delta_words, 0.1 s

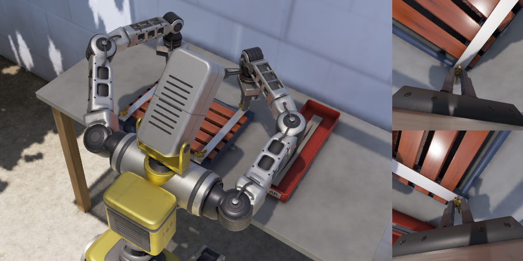R 220 1096 1166, 0 100 0, -18 0 98, 16. L -43 1095 1347, 0 100 0, -97 0 24, 16. Base. Camera 1992, 3 73 68, 100 -4 0

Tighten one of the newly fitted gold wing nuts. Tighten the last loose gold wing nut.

R cw 9 close 16 L right 0 cw 9 close 16 B500500500
